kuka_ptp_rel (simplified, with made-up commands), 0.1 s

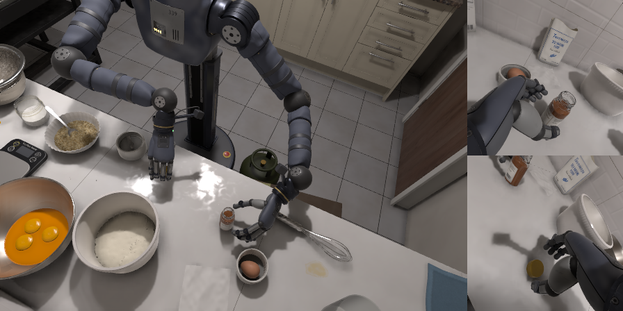R joints 73 -5 -94 92 -145 81 -111, 458 177 47, 6 -10 -99, 87 49 0, 66, tips 15 8 124, 21 90 125, 4 86 125, -13 82 122, -28 101 104. L joints -7 49 18 84 -77 48 -173, 524 458 58, 35 -79 -51, -92 -40 -2, 66, tips 15 -5 125, 21 -87 126, 4 -86 125, -12 -87 122, -28 -99 105. Torso joints 723. Camera 827 500 853, -53 -15 -84, -41 91 10

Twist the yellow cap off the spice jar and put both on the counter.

R: PTP_REL {A1 0.76, A2 1.80, A3 0.61, A4 4.47, A5 -1.99, A6 1.09, A7 2.20}
R: GRIP(65.1)
R: SET_little({little_x 0.0, little_y -2.0, little_z 0.0})
L: PTP_REL {A1 -0.93, A2 1.64, A3 1.97, A4 0.43, A5 0.91, A6 1.24, A7 1.09}
L: GRIP(66.4)
L: SET_thumb({thumb_x 0.1, thumb_y -1.2, thumb_z 0.0})
L: SET_little({little_x -0.8, little_y 1.0, little_z 1.0})
